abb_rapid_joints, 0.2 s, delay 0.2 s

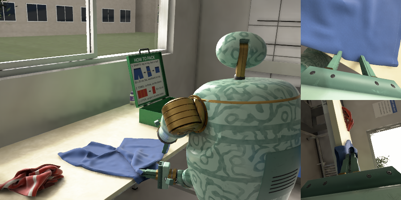R joints 10 -4 -58 79 50 12 -144, 385 200 21, 65 76 0, 1 0 100, 3. L joints 59 -18 -45 45 48 -115 128, 557 -30 19, 17 18 -97, 73 -68 1, 54. Torso joints 332. Base. Camera -643 761 684, 84 -48 -27, -49 -87 3
T_ROB_R: MoveAbsJ [10.3,-3.7,-57.5,78.8,49.9,11.5,-144.0], vmax, fine, tool0;
T_ROB_R: g_MoveTo 3.1;
T_ROB_L: MoveAbsJ [58.6,-18.0,-45.0,45.1,48.4,-115.0,128.4], vmax, fine, tool0;
T_ROB_L: g_MoveTo 53.9;
Set_torso [332.2];
Set_base [0.0,0.0,0.0];

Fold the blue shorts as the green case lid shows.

T_ROB_R: MoveAbsJ [10.4,-3.7,-57.5,78.7,50.0,11.5,-144.0], vmax, fine, tool0;
T_ROB_R: g_MoveTo 0.0;
T_ROB_L: MoveAbsJ [58.4,-17.7,-45.3,44.8,48.0,-113.3,127.6], vmax, fine, tool0;
